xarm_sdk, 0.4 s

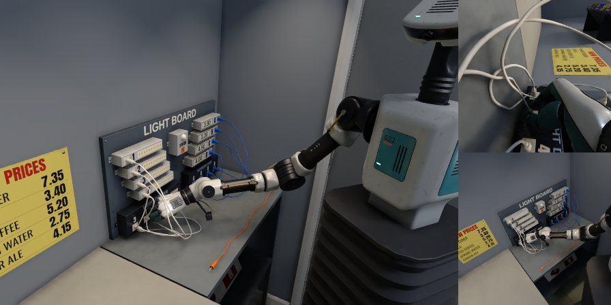R 553 -503 44, 58 -50 -64, 75 63 19, 0, tips 22 36 124, 16 56 126, 7 44 68, -10 42 60, -21 40 55. Base. Camera 702 439 701, -39 -84 -38, -92 40 6
arm.set_servo_cartesian([553.3, -503.2, 43.6, 163.1, 48.3, 117.1])
arm.set_gripper_position(0)
arm.move_thumb(21.9, 35.6, 124.3)
arm.move_index(16.0, 55.6, 125.8)
arm.move_middle(6.5, 43.9, 67.7)
arm.move_ring(-9.6, 41.8, 60.5)
arm.move_little(-21.3, 40.2, 54.7)
base.move(0.0, 0.0, 0.0)

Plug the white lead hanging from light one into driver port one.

arm.set_servo_cartesian([551.1, -501.3, 42.2, 163.1, 48.8, 117.1])
arm.set_gripper_position(78)
arm.move_thumb(13.7, 29.3, 124.5)
arm.move_index(14.9, 64.4, 125.2)
arm.move_middle(6.6, 43.6, 73.5)
arm.move_ring(-10.4, 41.5, 62.8)
arm.move_little(-21.7, 39.8, 57.6)
base.move(0.4, -0.5, 0.0)
